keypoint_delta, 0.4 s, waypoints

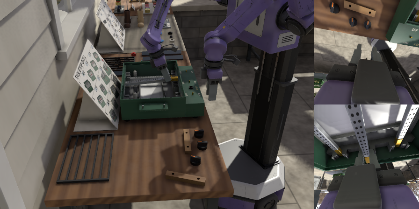R 36 690 1333, 36 93 2, -5 0 100, 20. L 197 617 1040, 0 100 0, -5 0 100, 32. Base. Camera 814, -1 53 84, 100 2 0

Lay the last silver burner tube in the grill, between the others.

R500547501498500519500500480 L500500500 B500500500
